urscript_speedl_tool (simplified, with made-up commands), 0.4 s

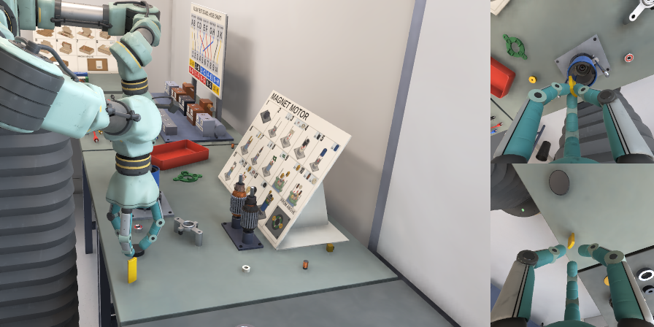R -170 492 829, 0 100 0, 83 0 -56, 23, tips 0 -20 146, 17 10 146, -17 10 146. L -217 429 1172, 10 99 12, 35 8 -93, 5, tips 0 10 147, 10 -6 147, -9 -6 147. Base. Camera 1378, 3 36 93, 100 -8 0

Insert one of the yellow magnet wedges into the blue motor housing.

right: speedl(in_tool([0.001, -0.001, 0.000, 0.00, 0.00, 0.00]), a=5)
right: rq_move(212)
right: set_thumb([0.000, 0.000, 0.000])
right: set_index([0.000, 0.000, 0.000])
right: set_middle([0.000, 0.000, 0.000])
left: speedl(in_tool([0.016, -0.010, 0.013, -0.22, -0.22, 0.16]), a=5)
left: rq_move(255)
left: set_thumb([0.000, 0.000, 0.000])
left: set_index([0.000, 0.000, 0.000])
left: set_middle([0.000, 0.000, 0.000])
set_base([0.000, 0.000, 0.000])
